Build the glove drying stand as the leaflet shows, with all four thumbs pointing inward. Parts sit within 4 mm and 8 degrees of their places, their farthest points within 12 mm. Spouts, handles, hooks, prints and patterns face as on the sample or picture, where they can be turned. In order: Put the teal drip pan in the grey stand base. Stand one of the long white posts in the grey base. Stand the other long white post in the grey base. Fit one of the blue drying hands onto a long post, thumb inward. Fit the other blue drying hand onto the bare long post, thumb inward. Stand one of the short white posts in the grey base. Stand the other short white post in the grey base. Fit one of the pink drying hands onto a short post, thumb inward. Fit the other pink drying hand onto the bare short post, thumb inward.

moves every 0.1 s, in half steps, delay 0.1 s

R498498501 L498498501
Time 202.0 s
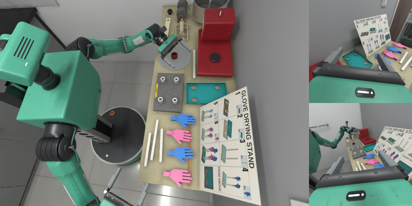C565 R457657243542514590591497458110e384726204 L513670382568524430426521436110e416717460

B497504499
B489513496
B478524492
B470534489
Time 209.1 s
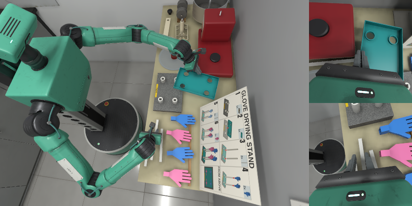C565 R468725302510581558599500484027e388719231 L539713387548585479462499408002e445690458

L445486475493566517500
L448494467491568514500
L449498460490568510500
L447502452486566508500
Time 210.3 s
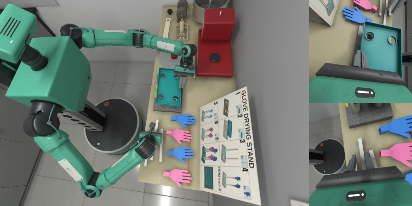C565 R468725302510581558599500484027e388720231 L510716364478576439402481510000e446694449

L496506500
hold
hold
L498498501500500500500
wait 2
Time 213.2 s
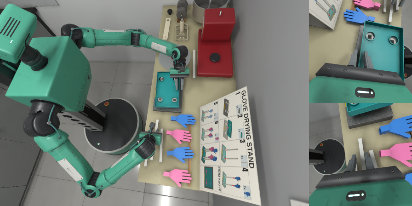C565 R468725302510581558599500484027e388720231 L508719363496578438400502508020e441699456

L498498501500500500480
hold
hold
hold
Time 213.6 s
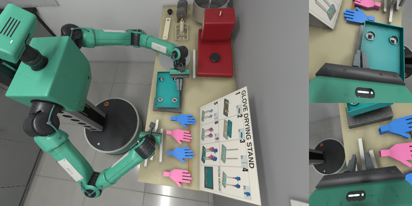C565 R468725302510581558599500484027e388720231 L508719363496578438400502508002e441699456

hold
hold
L500498500500500504500
L501498502501502511500
L503498501501504515500
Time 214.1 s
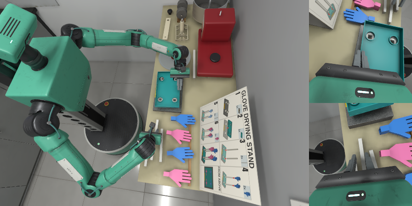C565 R468725302510581558599500484027e388720231 L508719363493578438400498509002e442698454

L505496502502504520500
L504496500502504520500
L503496501501504515500
L500496500
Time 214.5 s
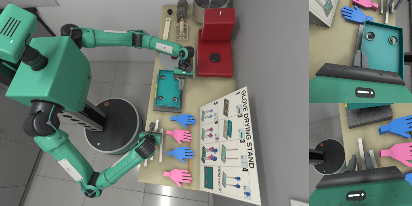C565 R468725302509581558599500484027e388720231 L509719363482577439402485511002e445696450

hold
hold
hold
hold
L498500501501500502500
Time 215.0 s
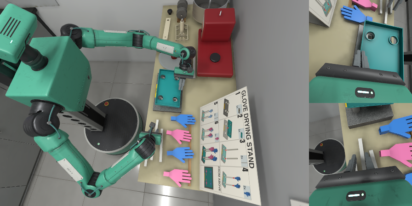C565 R468725302510581558599500484027e388720231 L509719363480577440402484512002e446695449

L499502503502500504500
L496502502
L494502501
L492504502501500497500
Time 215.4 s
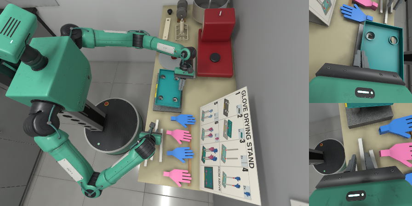C565 R468725301509581558599500484027e388720231 L509720363479577440402483512002e446695448

L495504503499500494500
L496504502498500492500
L498506501500500491500
L498510501498500492500
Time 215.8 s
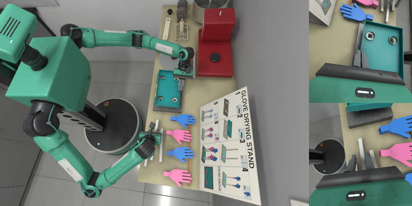C565 R468725301510581558599500484027e388719231 L509721363483578440401488512002e445696450

L498510501497500490500
L498504501499500489500
L496502502499500489500
L496504502499500489500
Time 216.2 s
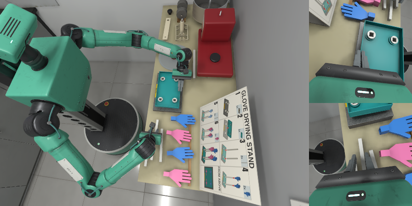C565 R468725302509581558599500484027e388720231 L509723363489579439401495512002e443698452

L498506501497500490500
L498506501499500494500
L496508502
L498508501
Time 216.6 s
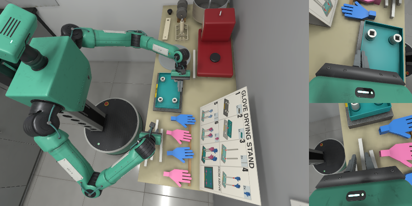C565 R468725302510581558599500484027e388720231 L509725363494579439401502512002e441700454

L498506501
L498506501
L498508501
L498508501
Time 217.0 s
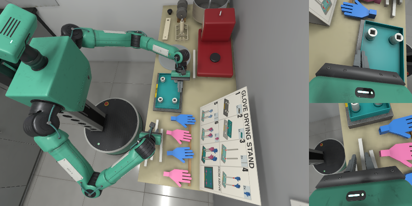C565 R468725302510581558599500484027e388720231 L509726363493578438401501512002e441701454

L498510501
L498514501
L498500501500500500500
hold
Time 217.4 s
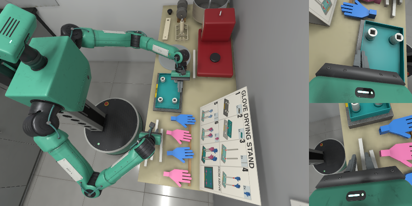C565 R468725302510581558599500484027e388719231 L509726363494578438401501512002e440701454

hold
hold
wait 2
R501508502 L498500501502500499522
R502520504
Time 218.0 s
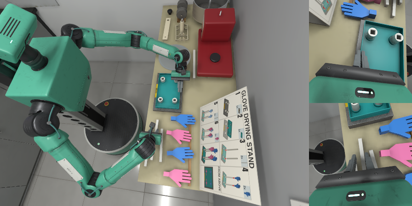C565 R468725302510581558599500484027e388720232 L509726363493578438401501512003e441701454

R502526504500502500500 L498498501
R504526503
R501520502
R498514501
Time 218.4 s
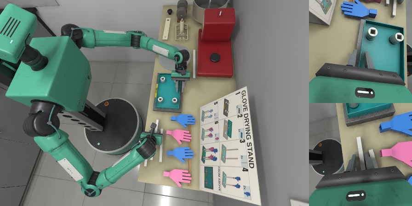C565 R469730302510581558599500483027e387721232 L509727363493579438401501512024e441701454

R498506501
R498502501
hold
R498498501500500500473
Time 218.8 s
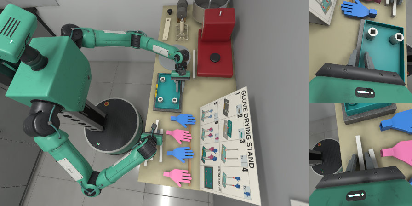C565 R469732302510581558599500483027e386721232 L509727364494579438401501512024e441701454

R498498501
hold
hold
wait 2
R499486503501504502500 L499488510502500499500
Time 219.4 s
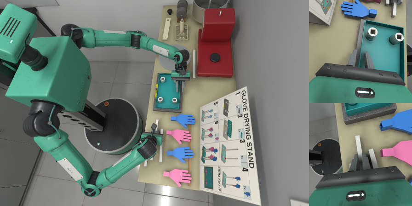C565 R469732302510581558599500483012e386721232 L509727364494579438401501512024e441701454

R500474504501508506500 L504478520504500498500
R504462512504520516500 L518472533514500497500
R511456521508536527500 L532476542528498496500
R518456529510548540500e542506536 L551486548541498496500
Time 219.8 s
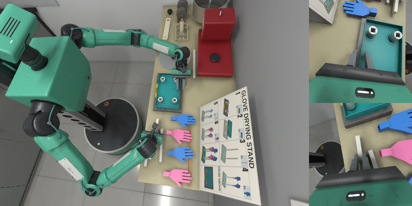C565 R470728303510581558597506475012e388721233 L510723368494582442401502512024e442697456

R520460532512556548500e544510544 L564496552552498495500
R522466536513560550500 L569498551553498494500
R523470538513562550500 L565498549551498493500
R524472540512562552500 L555502543545500494500
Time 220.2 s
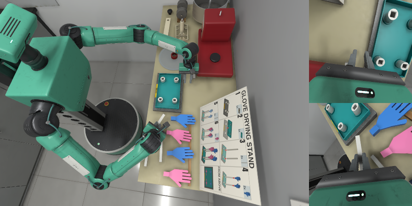C565 R474719310507578563572539443012e397722241 L524722378498596473401501511024e451683448

R524474540512560552500 L542510536536500494500
R525474541512558552500e537508551 L526516527521500498500
R526474540513560554500e536506553 L511516517511500499500
R525474541513560554500 L502508508
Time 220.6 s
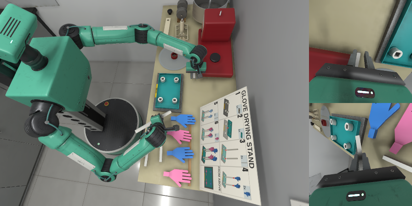C565 R481713320506573568513567427012e407724254 L534725386500600499401500510024e456676438

R525476541512558555500e533488523 L497502504
R525476541512556555500e533484519
R528476539513556554500
R527474542514556556500
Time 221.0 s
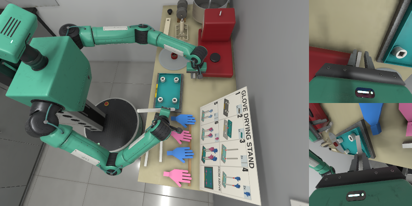C565 R486709327506570571462568437012e412722258 L534726387501600500401501510024e456676439

R527474542514556559500
R529474541514556559500
R528476539514554556500
R527478538513552554500e520500553
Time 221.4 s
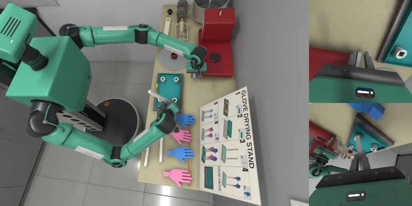C565 R493704336507565576416545469012e417722267 L534726387501600500401501510024e456676439

R524482535514548551500
R519488531512538543500
R514496522508530532500
R509504513506520519500
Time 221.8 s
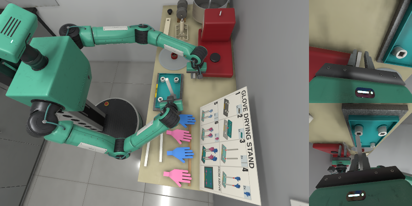C565 R498701344510560579401511504012e421722277 L534726387501600500401501510024e456676439

R504508507504510512500
R499506503
hold
hold
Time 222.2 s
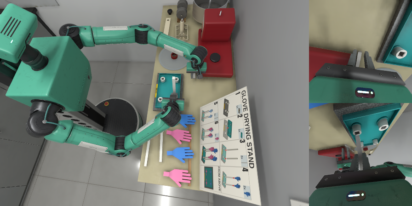C565 R500702346511559580401500514012e420722280 L534726387501600500401501510024e456676439

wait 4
L496498497
hold
hold
hold
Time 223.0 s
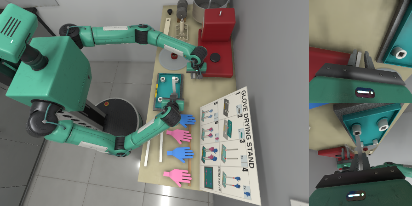C565 R500702346511559580401500514012e420723280 L534726387501600500401501510024e456676439

R498500501
R497504499501500502500
R497508499502500504500
R499508498
R497508499503500501500
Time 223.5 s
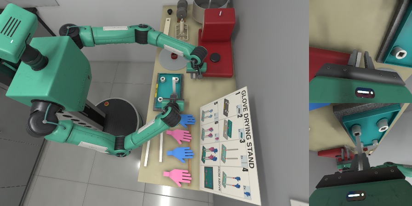C565 R500704346510559580401498514012e420723280 L534726387501600500401501510024e456676439

R497508499
R497508499
R497508499
R497510499
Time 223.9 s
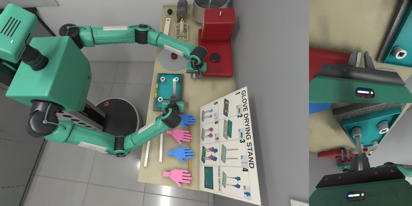C565 R500706346510558581401498514012e419724280 L534726387501600500401501510024e456676439

R497514499
R498518501
R498520501
R496522502
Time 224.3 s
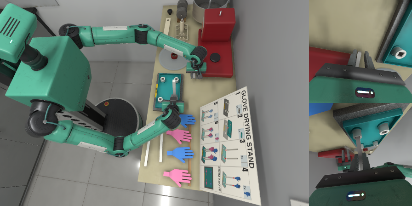C565 R500707345511557582401499514012e418725279 L533726387501600500401501510024e456676438

R496526502
R496528502
R497530504
R497530504
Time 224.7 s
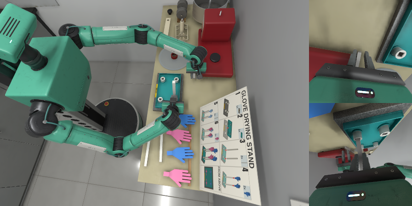C565 R500708345511556582401499514012e417725279 L533726387501600500401501510024e456676438

R497530504
R496530502
R496530502
R497530504e496506509
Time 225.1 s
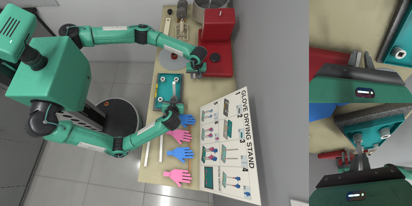C565 R500711345511556582401499514012e416726279 L533726387501600500401501510024e456676438

R497530504
R497530504
R496532502
R500500500498500501500
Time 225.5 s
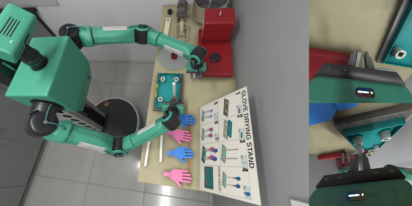C565 R500712345511556582401499514012e415727280 L533725387501600500401501510024e456676438

R498500501
R499500503496500502500
R496500500
hold
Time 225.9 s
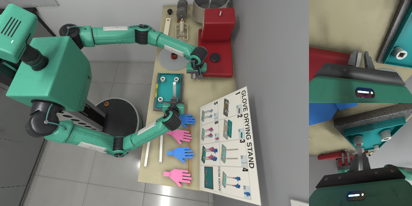C565 R500712345511557582401499514012e416727280 L534726387501600500401501510024e456676438

hold
R496500500496498502524 L497510504
L498522508
R498500501 L499528510
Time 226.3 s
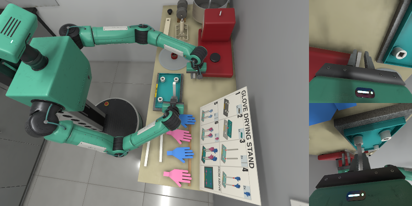C565 R500713345510557581401498514020e416727280 L534726387501600500401501511024e456676439

L498526508498498501500
L494520506
L491512505500500500500
L486504503500504500500
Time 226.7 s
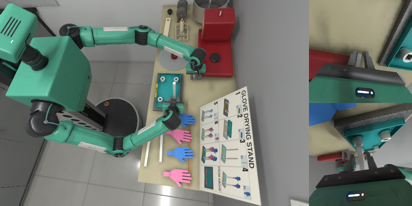C565 R500713346510558581401498513036e416726280 L533732389500600499400500510024e455679440

L480500502500506500500
L477498503500508500500
L475498504500512500500
L474498507500514500500
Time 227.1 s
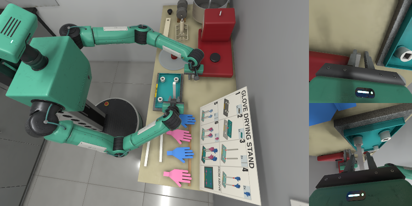C565 R500713346510558581401498513036e416726280 L530733389500600500401500514024e454680443

L476498506500514500500
L480498504500510500500
L486498503500506500500
hold
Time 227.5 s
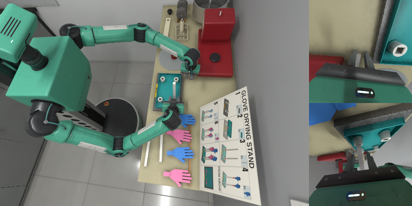C565 R500713346510558581401498513036e416726280 L525733391501600500403501523024e452681449

hold
L497498499
hold
L498498501
L503496505495500503500
L507494510488500504500
